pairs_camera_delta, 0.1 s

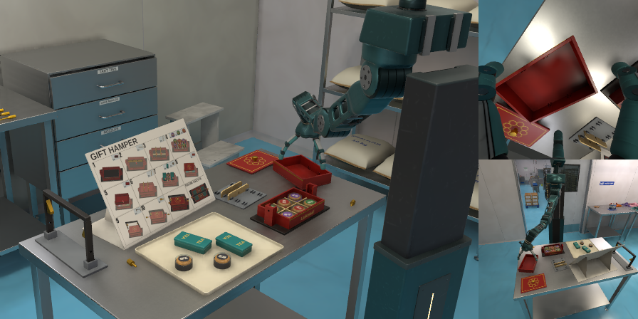R 250 -2 2162, -3 93 37, -50 31 -81, 148, tips 0 -97 145, 83 48 146, -82 48 145. Base. Camera 936, 4 -92 -40

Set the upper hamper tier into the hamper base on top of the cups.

position x=+1 y=+8 z=+7 rotation rx=+1.0 ry=+0.1 rz=-0.2 thumb thumb_x=+0 thumb_y=-1 thumb_z=+0 index index_x=+1 index_y=+0 index_z=+0 middle middle_x=-1 middle_y=+1 middle_z=-1
